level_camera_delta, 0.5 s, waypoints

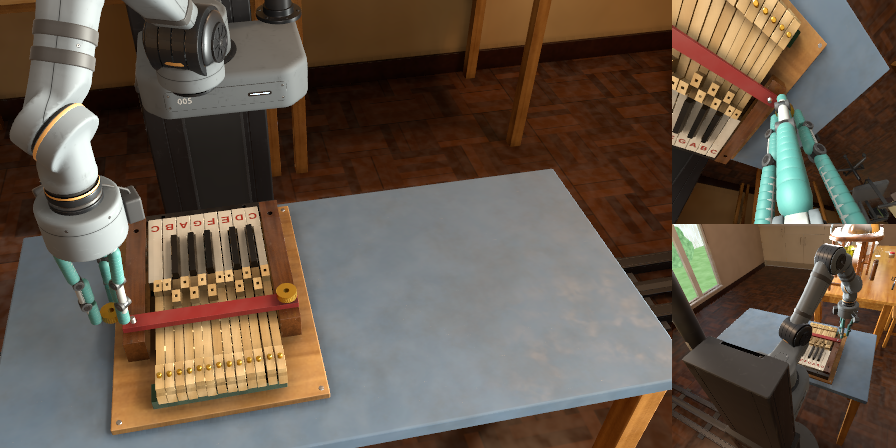R -314 730 627, -2 100 -1, 3 -1 -100, 28. Base. Camera 840, 0 67 74, 100 0 0

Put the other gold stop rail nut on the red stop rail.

R519513517502474499490 B500500500
